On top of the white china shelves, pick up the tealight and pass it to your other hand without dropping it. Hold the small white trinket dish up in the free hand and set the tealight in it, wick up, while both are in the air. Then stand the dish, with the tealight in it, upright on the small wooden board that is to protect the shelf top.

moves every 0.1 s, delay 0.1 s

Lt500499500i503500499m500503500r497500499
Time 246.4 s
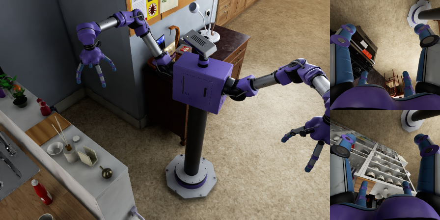C545 R398723547500600500553500415195t500390679i609500679m500609679r391500679 L657723413500600500412500547195t500610679i610500679m500390679r390500679

Lt500496501i511500495m500507502r489500495
Lt500479506i512500494m500514504r488500494
Lt500479506i511500494m500514503r489500494
Lt500479505i510500494m500514503r490500494
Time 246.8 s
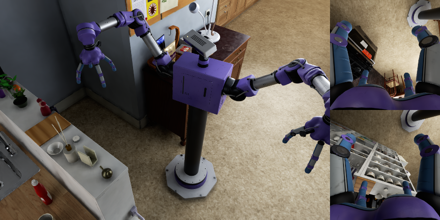C545 R398723547500600500553500415195t500390679i609500679m500609679r391500679 L657723413500600500412500547172t500594684i621500674m500402682r379500674

Lt500479504i510500494m500514503r490500494
Lt500479502i510500493m500514502r490500493
Lt500479502i510500494m500514502r490500494
Lt500478500i509500493m500514501r491500493
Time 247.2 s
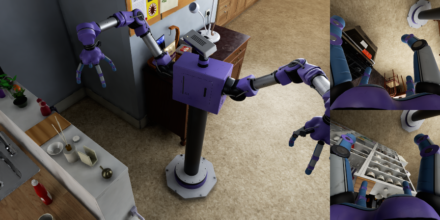C545 R398723547500600500553500415195t500390679i609500679m500609679r391500679 L657723413500600500412500547131t500569687i632500666m500418684r368500666

Lt500481499i508500494m500514501r492500494
Lt500485498m500514500
Lt500490498m500514500
Lt500491496m500514499
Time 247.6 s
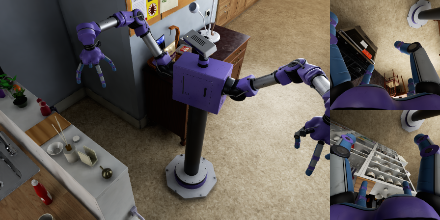C545 R398723547500600500553500415195t500390679i609500679m500609679r391500679 L657723413500600500412500547094t500548686i639500661m500434685r361500661

Rt500501500i498500500m500498500r502500500 Lt500492496m500514498
Rt500503501i493500502m500493502r507500502 Lt500492496m500514498
Rt500521506i486500504m500486504r514500504 Lt500492496m500513498
Rt500521506i486500504m500486504r514500504 Lm500513497
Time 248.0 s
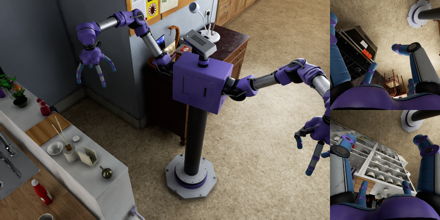C545 R398723547500600500553500415188t500396681i603500681m500603681r397500681 L657723413500600500412500547068t500538681i640500661m500450683r360500661

Rt500521505i486500503m500486503r514500503 Lt500497498m500513497
Rt500521504i486500503m500486503r514500503 Lm500511497
Rt500518502i486500502m500486502r514500502 Lm500507498
Rt500514501i486500502m500486502r514500502
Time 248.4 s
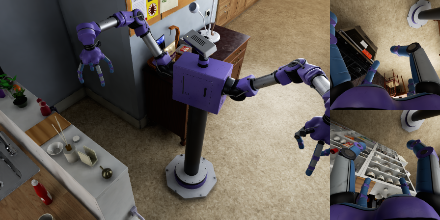C545 R398723547500600500553500415142t500424687i586500685m500586685r414500685 L657723413500600500412500547051t500535679i640500661m500464680r360500661

Rt500508499i486500501m500486501r514500501
Rt500506499i486500501m500486501r514500501
Rt500506498i486500500m500486500r514500500
Rt500508498i486500500m500486500r514500500
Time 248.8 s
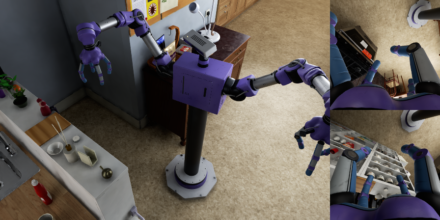C545 R398723547500600500553500415116t500434686i570500686m500570686r430500686 L657723413500600500412500547050t500535679i640500661m500465679r360500661

Rt500509497i486500499m500486499r514500499
Rt500510497i486500499m500486499r514500499
R499500500499501500500t500509496i486500498m500486498r514500498 L502502502
R498500501497503500500t500509496i487500498m500487498r513500498 L505504505501499500500
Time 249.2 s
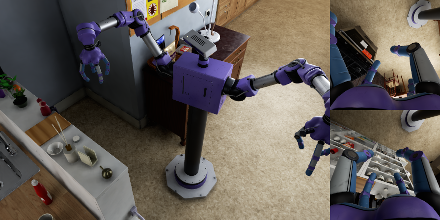C545 R398723547500600500552500415088t500446682i553500685m500553685r447500685 L657723414500600500412500547050t500535679i640500661m500465679r360500661

R496501501492506499500t500507497i487500497m500487497r513500497 L510509511502498501500
R493501500487509498500i488500497m500487497r513500497 L514514517503497502500
R490500498483509497500i491500497m500487496r513500496 L514520521502496503500
R489499493481508496500i493500497m500489497r513500496 L510526523502495503500
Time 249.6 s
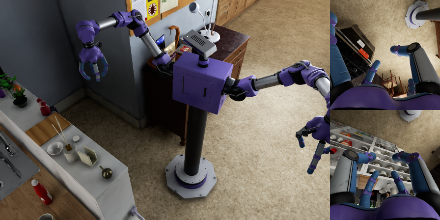C545 R395723547502598482542483411066t500453679i539500681m500538681r462500681 L662729420497600502410496543050t500535679i640500661m500465679r360500661

R489499489480508495500m500492498r513500496 L505529523502494503500
R491498486481506494500m500495499r512500495 L494525517500493504500
R492498485482503494500r512500495 L483521511498492505500
R491498484483502495500r512500494 L478519508498492506500
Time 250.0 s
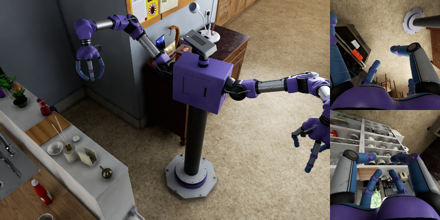C545 R392722540507589455532455417058t500453679i536500679m500530679r476500676 L660740428491600500406491533050t500535679i640500661m500465679r360500661

R492498483483501495500r512500494 L475516506498491507500
R493497482482500495500r511500493 L472510503499490508500
R492498480482499495500r511500493 L469507500500488509500
R492498480482499495500r511500493 L468506500501488510500
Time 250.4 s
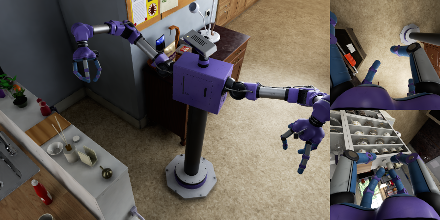C545 R388721531514573434527433431057t500453679i536500679m500530679r490500668 L647745429480598495404481518050t500535679i640500661m500465679r360500661

R494497479483499495500r510500492 L472505498503488511500
R494498480485499496500r510500492 L475503497505489511500
R493499482485499497500r510500492 L477502497506489511500
R494499482485498497500r509500491 L477502497507489511500
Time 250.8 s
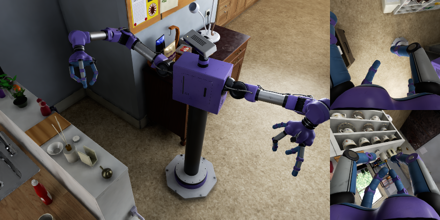C545 R386719522519555419523417449057t500453679i535500679m500530679r502500659 L636746428465594496406465499050t500535679i640500661m500465679r360500661

R494499482486498497500r509500491 L481502497507491510500
R496500486489499497500r509500491 L488502497506494508500
R498500489492500498500r508500491 L490500497505495507500
R497499491493500499500r508500490 L490499497505496506500
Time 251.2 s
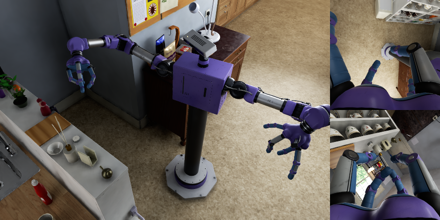C545 R384719516523540411521409464057t500453679i535500679m500530679r512500649 L629747427454589500412454485050t500535679i640500661m500465679r360500661

R497500490493500499500r507500490 L491500496505496505500
R497500490493500498500r507500490 L492500497505496505500
R497500491493500498500r506500490 L492500498505497505500
R497500491493499499500r506500490 L493500497505497505500
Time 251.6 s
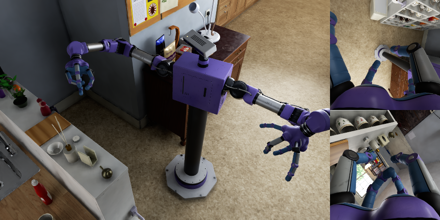C545 R383718512524531408519405474057t500453679i535500679m500530679r521500637 L625746426447585503417449476050t500535679i640500661m500465679r360500661

R497501490493499499500r506500490 L492501497505496505500
R497501490492500499500r505500490 L492501497505496505500
R496501486489501498500r503500492 L490499495507495507500
R495502480487501498500r502500494 L486498492510494510500
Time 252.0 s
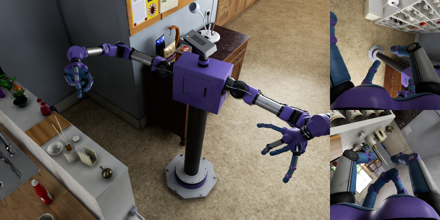C545 R382718507525518405517402486057t500453679i535500679m500530679r527500625 L621746425439579507424445466050t500535679i640500661m500465679r360500661

R497503478486501498500r500500495 L485499491511494511500
R498503481485501497500r500500495 L486499492511494511500
R497504481484503497500r500500496 L485498490512494511500
R497505479484505496500r500500496 L482497486514494512500
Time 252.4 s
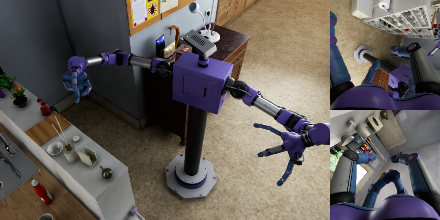C545 R381719498524496403513401507057t500453679i535500679m500530679r527500619 L614745421427567514437441450050t500535679i640500661m500465679r360500661

R497507477483507495500r499500496 L480497484515494513500
R498506477482508494500r499500496 L478496483516495514500
R500504479483510492500r499500496 L473495479518495516500
R501503481485512490500 L466495475520496517500
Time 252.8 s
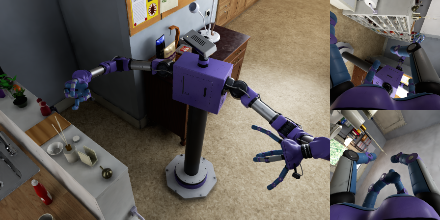C545 R380720489511470405507405531057t500453679i535500679m500530679r526500615 L603743414413545522454445431050t500535679i640500661m500465679r360500661

R501501485488512487500 L459493473521498517500
R500499488492511483500 L452491473520499516500
R500498491497509482500 L452491476517500512500
R501497495501506484500 L458492483512501508500
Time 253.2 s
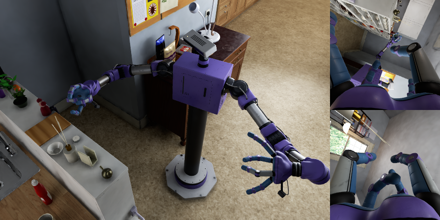C545 R379719483488459410492410542057t500453679i535500679m500530679r526500613 L584738403406518530465459416050t500535679i640500661m500465679r360500661

R501497497502504485500 L462492487509501506500
R501497497504502483500 L459492488508501505500
R501498496506500479500 L450490489509502505500
R502498497509499474500 L443487492509502504500
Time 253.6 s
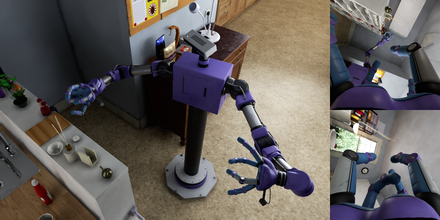C545 R378719482475468408470412538057t500453679i535500679m500530679r526500613 L565734398407505535465469412050t500535679i640500661m500465679r360500661

R503500499510497472500 L441486495508503502500
R503501502511496470500 L441485498507503501500
R503503504512495468500 L441485502506503500500
R503505505513495467500 L442485505505502499500
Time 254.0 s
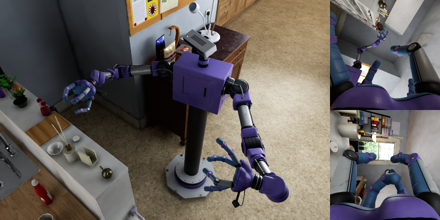C545 R379720482472496404433430523057t500453679i535500679m500530679r526500613 L539728398409499541460478411050t500535679i640500661m500465679r360500661

R500507505513496468500 L442485507504502499500
R497511503513497470500 L442485510503502498500
R494517499513499472500 L442486513503502497500
R493524492514502474500 L444487515502502497500
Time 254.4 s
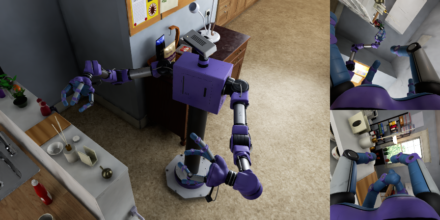C545 R379726483481525405407464509057t500453679i535500679m500530679r526500613 L514721402411499545455485412050t500535679i640500661m500465679r360500661

R492530484516504477500 L446488516502502496500
R494535477517506480500 L446488518502501496500
R499539472518508483500 L446489521501501496500
R503538471518509486500 L446491523501501495500
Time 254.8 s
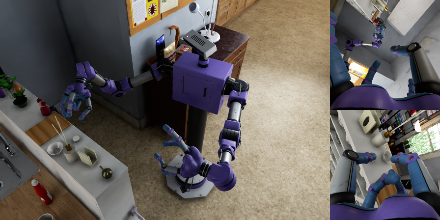C545 R377741475487551415401493511057t500453679i535500679m500530679r526500613 L490716411413503549451490413050t500535679i640500661m500465679r360500661

R506532473516508491500 L446492525501501495500
R506524480512507495500 L448493526501500495500
R505516488508505497500 L450495526501500495500
R503509493505503499500 L456498524501500495500
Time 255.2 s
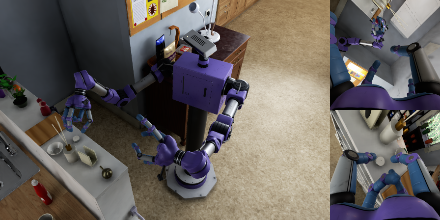C545 R379752467486567427402500520057t500453679i535500679m500530679r526500613 L467714422414508551449496414050t500535679i640500661m500465679r360500661

L464499520501499496500
R501500499501500500500 L474500514500499497500
L484500509500499498500
L491500505
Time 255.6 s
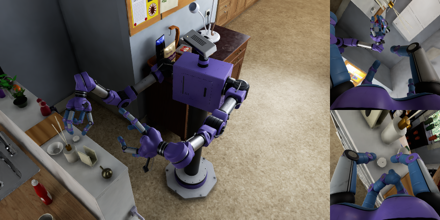C545 R380753466485568428402500520057t500453679i535500679m500530679r526500613 L455713429415512551449500414050t500535679i640500661m500465679r360500661

hold
L500500500500500500500
hold
L500500500
R499501499
R498502498
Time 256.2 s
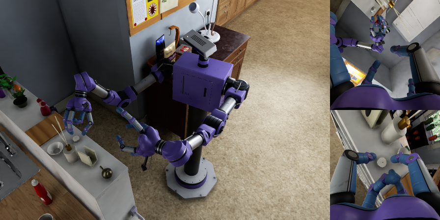C545 R380753466485568428402500520057t500453679i535500679m500530679r526500613 L454714430415512551449500414050t500535679i640500661m500465679r360500661

R498503497
R498504496
R498504495
R499504496
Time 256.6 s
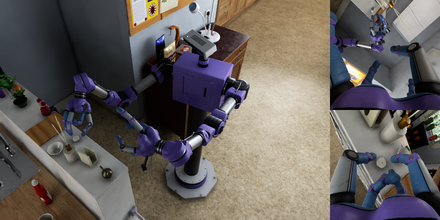C545 R379755464485568429402500520057t500453679i535500679m500530679r526500613 L454714430415512551449500414050t500535679i640500661m500465679r360500661

R499503496
R498504496
R498504496
R499505497
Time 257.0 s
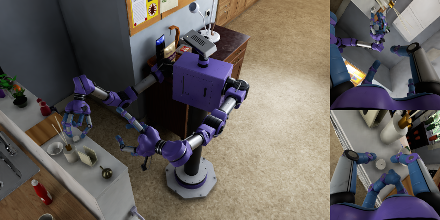C545 R378756463485568429402500520057t500453679i535500679m500530679r526500613 L454714430415512551449500414050t500535679i640500661m500465679r360500661

R499505498
R499505499
R499505499
R499505500
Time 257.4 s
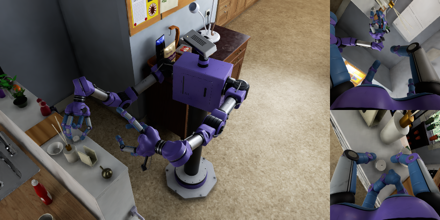C545 R378758462485568429402500520057t500453679i535500679m500530679r526500613 L454714430415512551449500414050t500535679i640500661m500465679r360500661

R500506500
R500506500
R500506500
R500505500
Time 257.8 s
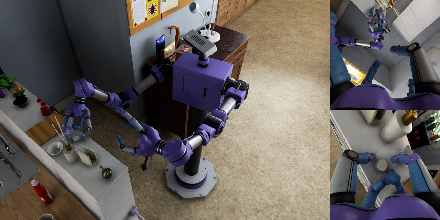C545 R377761462485568429402500520057t500453679i535500679m500530679r526500613 L454714430415512551449500414050t500535679i640500661m500465679r360500661

R500505500
R500507500t500500499
R500500500t500500499
Rt500500499m498500500
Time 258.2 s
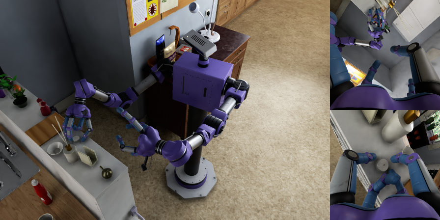C545 R378762462485568428402501521056t500454678i535500679m501530679r526500613 L454714430415512551449500414050t500535679i640500661m500465679r360500661

hold
Rt500499500m499500500
Rt500499501
hold
Rm499501501
R502498500
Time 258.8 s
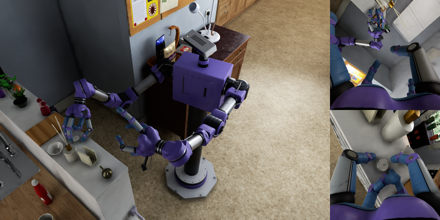C545 R378761462485568428402500520057t500453679i535500679m500530679r526500613 L454714430415512551449500414050t500535679i640500661m500465679r360500661

R503497500
R502498500500501500500
R500499500m500499499
Rm501499499
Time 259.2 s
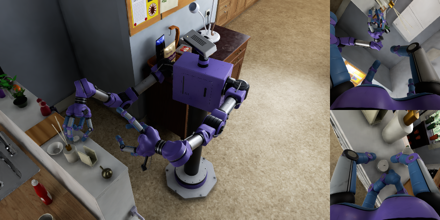C545 R378761462484568429402500521058t500453679i535500679m499530679r526500613 L454714430415512551449500414050t500535679i640500661m500465679r360500661

hold
Rt500510500m501494500
hold
Rt500511500
Rm500494500
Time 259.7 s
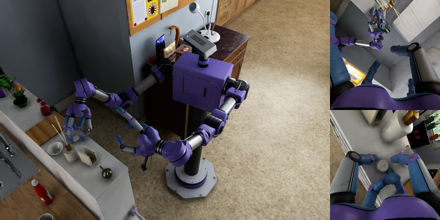C545 R378761462484568429402500521043t500462679i535500679m500525679r526500613 L454714430415512551449500414050t500535679i640500661m500465679r360500661

Rm500494500
Rm500494500
Rm500494500
Rm500494500
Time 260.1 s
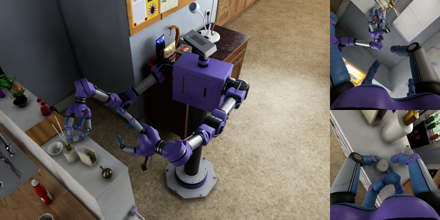C545 R378761462484568429402500521035t500465679i535500679m500520680r526500613 L454714430415512551449500414050t500535679i640500661m500465679r360500661

Rt500502499
Rt500503499m499494499
Rt500505498m498491497
Rt500507497m498489495
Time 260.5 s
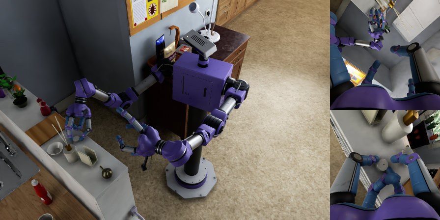C545 R378761462484568429402500521033t500465679i535500679m501517681r526500613 L454714430415512551449500414050t500535679i640500661m500465679r360500661

Rt500508496m497490495
R501497500t500509495m497492495
R502488502
R505477502
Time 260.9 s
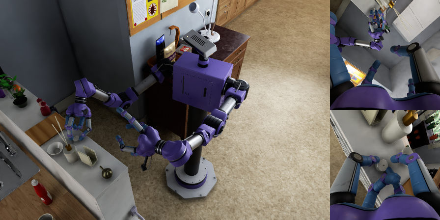C545 R379758462484568429402500521032t500467677i535500679m498519681r526500613 L454714430415512551449500414050t500535679i640500661m500465679r360500661

R516467497499503500500
R527463491499506500500
R536465485499508500500
R539469482499509500500
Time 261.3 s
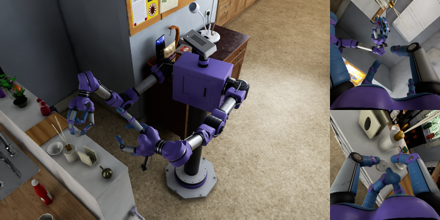C545 R389744459479567429404500528032t500468677i535500679m497519681r526500613 L454714430415512551449500414050t500535679i640500661m500465679r360500661

R541471481499509501500
R542471481499509501500
R542471481499509500500
R540471481499509500500 L498501500
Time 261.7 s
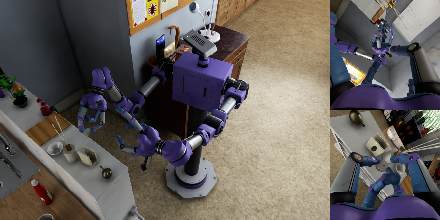C545 R406731451470566431409501541032t500468677i535500679m497519681r526500613 L454714430415512551449500414050t500535679i640500661m500465679r360500661

R538473482499509501500 L492505501499498500500
R535475484499508501500 L484508504498496499500
R530479486500506500500 L474510508497494499500
R524483489500504500500 L468508511496493499500
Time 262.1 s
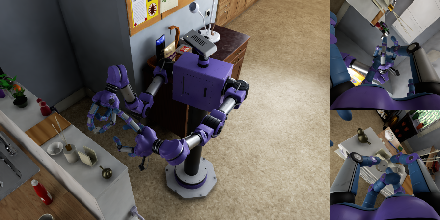C545 R421720444462565435414501551032t500468677i535500679m497519681r526500613 L447717431412514546453498412050t500535679i640500661m500465679r360500661

R518487491 L467504512497493499500
R512491494 L470500512498495499500
R506496497 L474499511
L479498509
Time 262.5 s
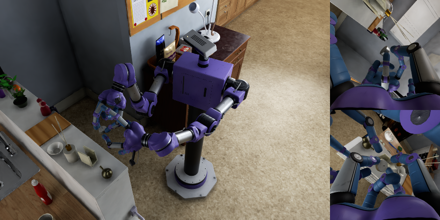C545 R427716441460565435415501553032t500468677i535500679m497519681r526500613 L434718436410517540459496409050t500535679i640500661m500465679r360500661

R500500500499500500500 L484498507
L489499505500499500500
R500500500
hold
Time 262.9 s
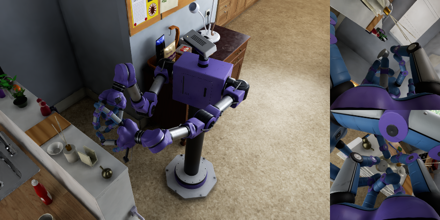C545 R427716441460564435415501553032t500468677i535500679m497519681r526500613 L429717439410517539459495409050t500535679i640500661m500465679r360500661

hold
L499500500
hold
hold
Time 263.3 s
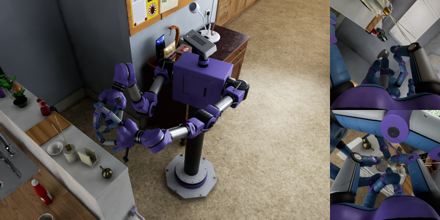C545 R427716441460564435415501553032t500468677i535500679m497519681r526500613 L429717438410517539460495409050t500535679i640500661m500465679r360500661

Lt500490500m500506501
hold
hold
Lm500507499
Lt500496499
